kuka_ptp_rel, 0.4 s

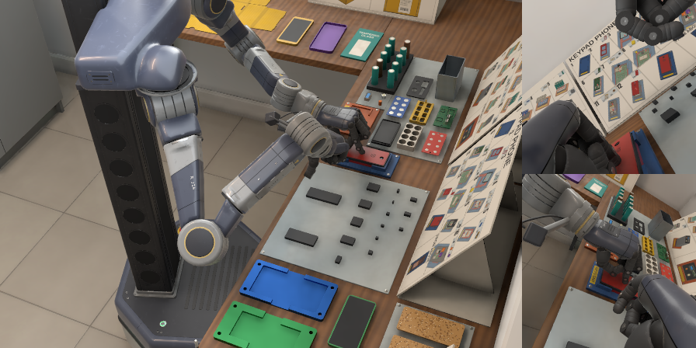R joints 65 53 -75 115 79 -83 -17, 382 -135 853, -12 8 -99, 49 87 1, 30, tips 16 15 107, 16 78 108, 7 43 75, -10 40 66, -22 40 59. L joints 59 32 -115 108 -36 -39 69, 481 -8 792, 58 -26 -77, -70 32 -64, 0, tips 21 -44 80, 18 -46 124, 6 -44 74, -10 -40 66, -22 -38 59. Torso joints 479. Base. Camera 439 -1351 1992, -11 72 -69, 99 10 -6

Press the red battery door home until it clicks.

R: PTP_REL {A1 -0.20, A2 0.08, A3 0.08, A4 -0.30, A5 0.07, A6 0.02, A7 -0.07}
R: GRIP(30.4)
L: PTP_REL {A1 0.72, A2 -0.65, A3 -0.54, A4 -1.40, A5 -1.45, A6 1.32, A7 1.03}
L: SET_index({index_x -1.5, index_y -3.5, index_z 1.6})
